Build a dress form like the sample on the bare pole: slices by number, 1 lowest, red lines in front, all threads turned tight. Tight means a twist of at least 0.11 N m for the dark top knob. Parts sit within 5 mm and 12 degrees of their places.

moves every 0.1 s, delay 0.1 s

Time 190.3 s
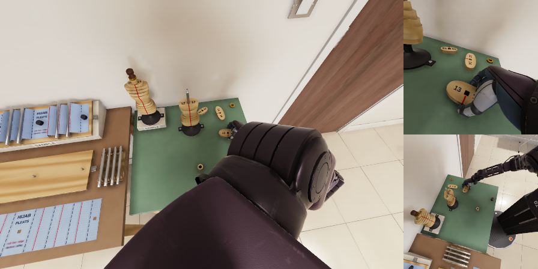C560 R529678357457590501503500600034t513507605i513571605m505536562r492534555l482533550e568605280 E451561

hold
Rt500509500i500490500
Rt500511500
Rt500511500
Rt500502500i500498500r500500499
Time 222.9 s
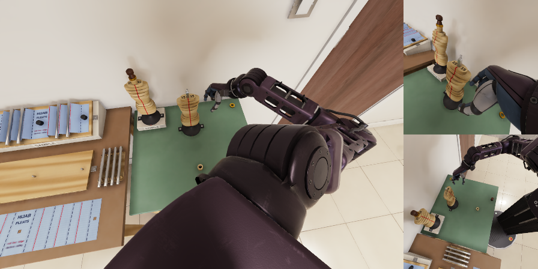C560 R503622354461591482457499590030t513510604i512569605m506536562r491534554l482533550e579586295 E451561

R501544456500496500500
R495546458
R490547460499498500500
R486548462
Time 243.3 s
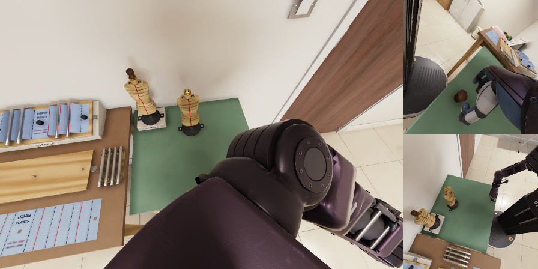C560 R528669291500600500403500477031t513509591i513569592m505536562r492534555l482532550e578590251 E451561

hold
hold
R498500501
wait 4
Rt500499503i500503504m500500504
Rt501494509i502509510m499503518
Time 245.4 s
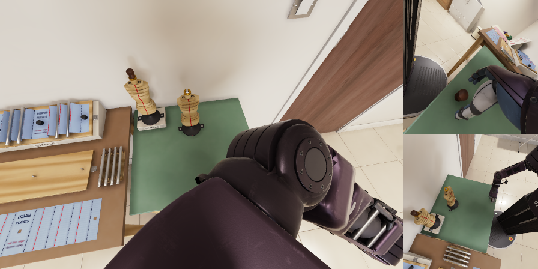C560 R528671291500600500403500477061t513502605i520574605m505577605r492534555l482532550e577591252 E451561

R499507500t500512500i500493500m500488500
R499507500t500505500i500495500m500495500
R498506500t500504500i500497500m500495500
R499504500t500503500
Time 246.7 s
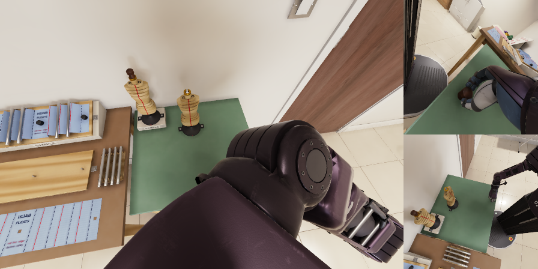C560 R528674291500600500403500477023t513522604i520558605m505558604r492534555l482533549e576593252 E451561

R499488501500501500500l501500498
R499475506500502500500t501511498r500500498l501500498
R500462514500504500500r500500498e509486499
R498453524500505500500t501512497r500500498l500500498e505493498
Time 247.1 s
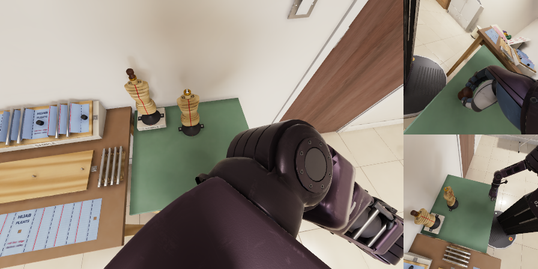C560 R528666294500600500402500479021t513523604i520557605m506556604r492534551l483533546e579589252 E451561

R495451531500506500500r500500498l500500498e504497505
R490453536500505500500e505500519
R484456538r500500498l500501499
R477460539500500500500e508500547
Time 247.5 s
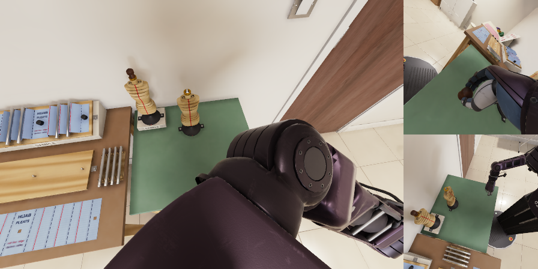C560 R525648306500600500401500486021t513523604i520557605m506556604r492534549l483533544e581589258 E451561

R470463538500497500500e505500557
R465466536500495500500e500500563
R461467534500494500500r499501499l500501499e496496568
R459468532500493500500e494487572
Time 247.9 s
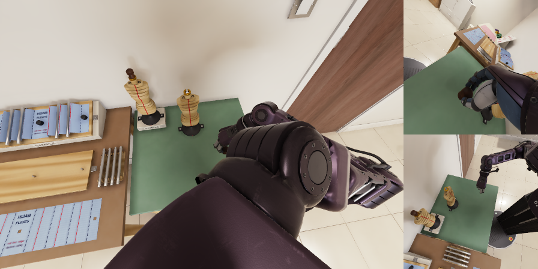C560 R513635320500600499402500480021t513523604i520557605m506556604r492534548l482534544e582588281 E451561

R457468531501493500500e489479575
R457468530501493500500e482478571
R456469529500493500500r500501499l500501499
R456469529500493501500
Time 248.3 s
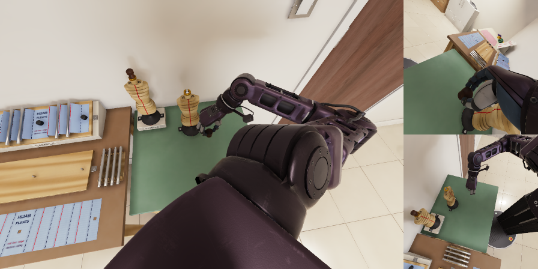C560 R500624330500600500404500472021t513523604i520557605m506556604r491535548l482535543e578582302 E451561

R456468529500492501500
R461470529500492501500
R468474527500492500500e470470540
R475478526500493500500
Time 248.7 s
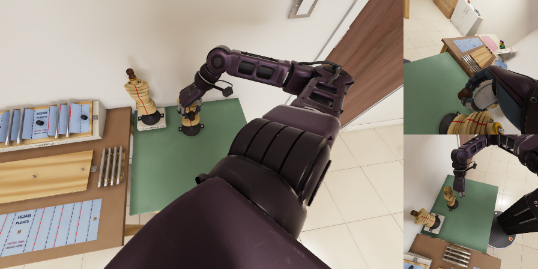C560 R485613341500600499407500462021t513523604i520557605m506556604r491535547l482535542e567570325 E451561

R479478529501490501500
R481478534501487501500e463511520
R486481534500486501500e466500520
R494486531500486500500e475481519
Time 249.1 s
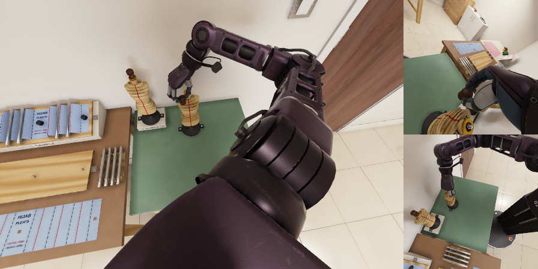C560 R477604355500600499415500448021t513523604i520557605m506556604r491535547l482535542e551569337 E451561

R502491527501487500500e485470515
R509494524501488501500e490467512
R511497519501490501500e494470508
R511499515500492500500e494477506
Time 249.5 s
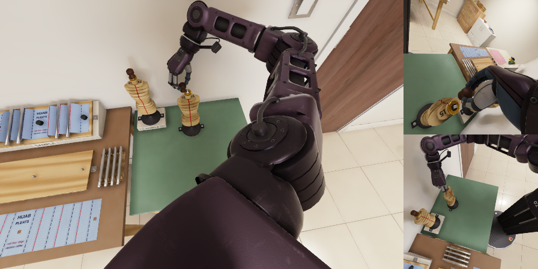C560 R479602363500600499423499436021t513523604i520557605m506556604r491535547l482535542e547561341 E451561

R507500508e497485503
R503500503
hold
hold
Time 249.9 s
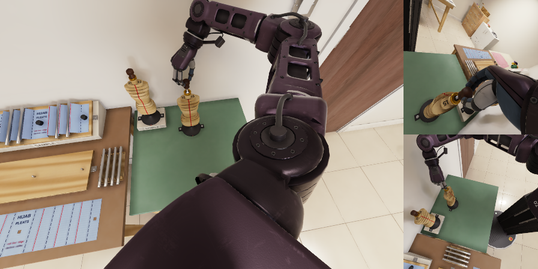C560 R481602367500600499427500432021t513523604i520557605m506556604r491535547l482535542e546554342 E451561

hold
hold
hold
R500500497
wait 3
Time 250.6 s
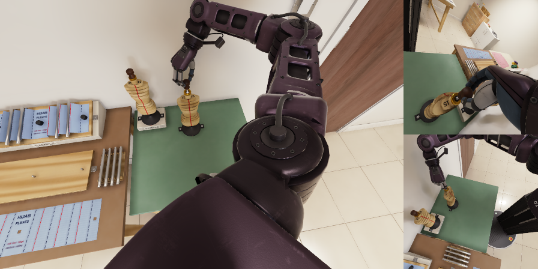C560 R481602366500600499427500432021t513523604i520557605m506556604r491535547l482535542e546554342 E451561

R500503499
R500507499
R500508499
R500506499
R500504499
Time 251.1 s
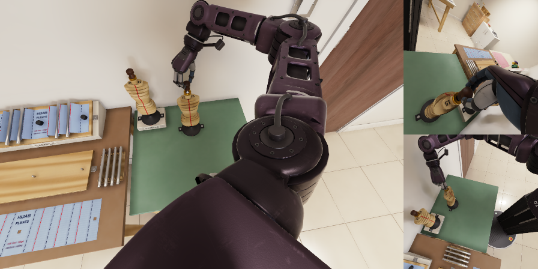C560 R481604366500600499427500432021t513523604i520557605m506556604r491535547l482535542e546555342 E451561

R499504498
R499505498
R499505499
R500503499
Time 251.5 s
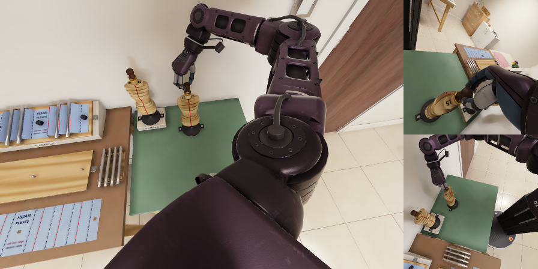C560 R481606366500600499427500432021t512523604i520556605m506556604r491535547l482535542e546556342 E451561

hold
hold
R499500499500512500500
R499500499499527499500
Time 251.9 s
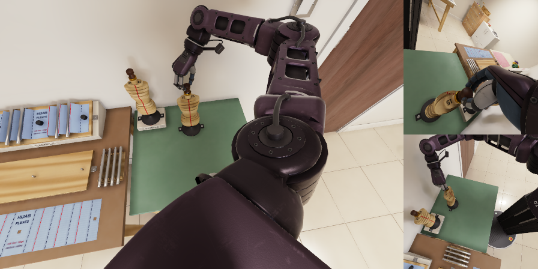C560 R481607366500600499424500435021t512523604i520556605m506556604r491535547l482535542e547555342 E451561

R500500499498542498500t503513496i499495499m499495498r500501500
R500500499497551498500
R500500500496555499500
R500500500496555500500
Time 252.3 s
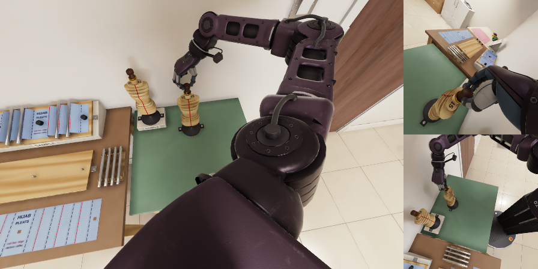C560 R481607367502600496402501481020t513523604i520556605m505556604r492536547l482535542e554553338 E451561

R500500500497551501500
R499500499497546502500
R499500499497544502500
R499500499497543502500
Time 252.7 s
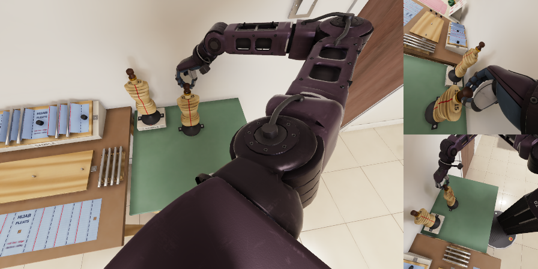C560 R481607367495600492413500550020t513523604i520557605m505556604r492536547l482535542e563548333 E451561

R500500500497546502500
R500500500498549503500
R500500500499554503500
R500500500499555504500t501512497i499493499
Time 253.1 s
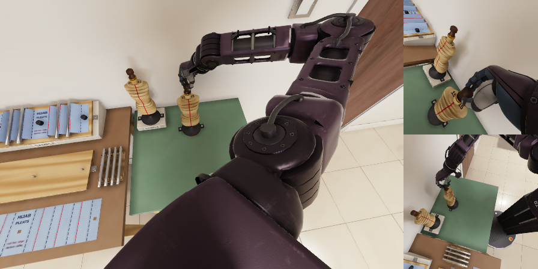C560 R482607366488599494459500591020t513523604i520557605m505556604r492536547l482535542e562550334 E451561

R499500500500546503500
R499500500500534503500e481507512
R499500500500521501500
R500500501500513501500
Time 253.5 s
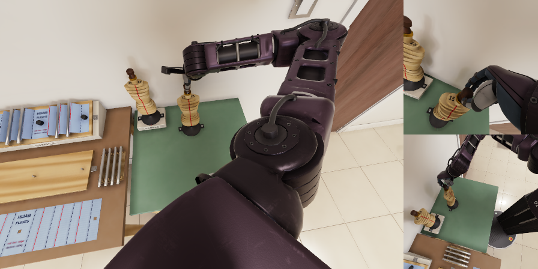C560 R481607366483598501507500600020t512522604i520556605m505555604r492536547l482535542e555553338 E451561

Re494494504
Re497494502
Re499492502
hold
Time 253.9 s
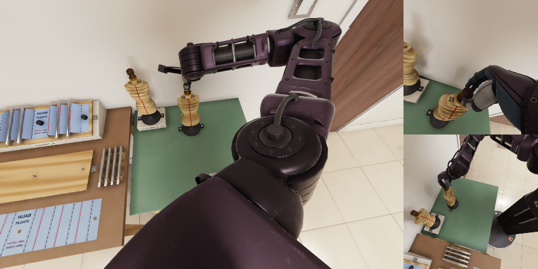C560 R481607367482598502511500599020t512522604i520556605m505555604r492536547l482535542e554553339 E451561

Rt503514496i500495498m500497499
hold
hold
R499500501500499499500t501507499i499497500m500498500
R499500501500495499500t499500500i499500500m500499500
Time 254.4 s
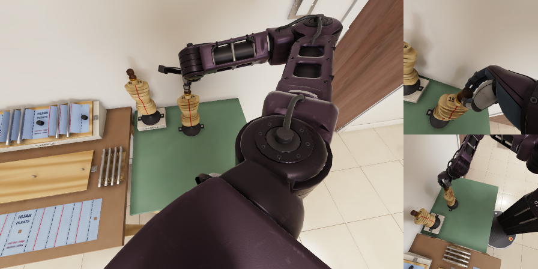C560 R481607367483598502511500599021t512522604i520556605m505555604r492536547l482535542e553552339 E451561

R499500501500484498500t500498500i499502500m500502500
R499500501499471497500t500496500i500504500m500504500
R498500500500456495500t500497500i500505500m500505500
R498500500502446494500m500503500
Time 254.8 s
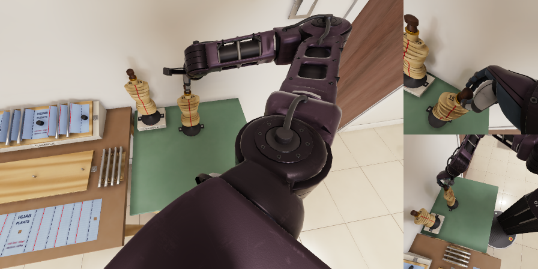C560 R481607367486599498486500599027t512519604i520558605m505558604r492536547l482535542e557551337 E451561

R498500499503444494500i500503500m500502500r500499502l500499502
R498500499504445495500t500499500m500502501r500498503
R498499499504448497500t501499500r500498506l501498505
R498499499505451498500l500499503
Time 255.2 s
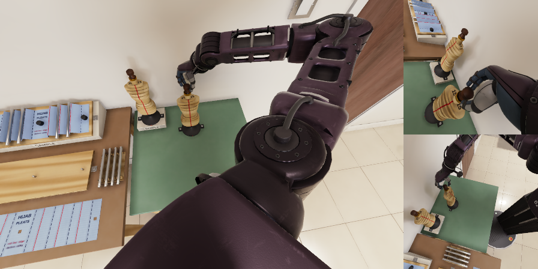C560 R481608366498600495419501559032t512517604i520562605m505561605r492534550l482534545e563549333 E451561

R499500498506452498500m501501500l501498503
R499500498506451499500r500500502l500499502
R499500497506448500500r500500502l501499502
R500500497506445501500
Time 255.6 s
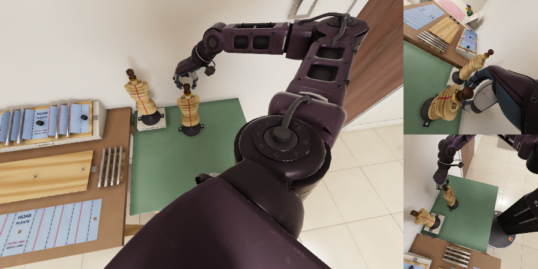C560 R481608366500600502400500500033t513517604i520562605m506562605r492534554l482532548e560550335 E451561

R500500497507441502500l500500501
R500500498507439503500r500500501e471505517
R500500499506438505500l500500501
R500500499505440505500e464500516
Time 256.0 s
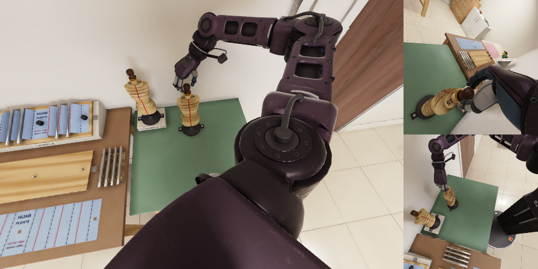C560 R481607366492599508429500430033t513517604i520562605m506562605r492534555l482532549e550552341 E451561

R501501498503452505500
R500500499502468503500
R501500500501484501500
hold
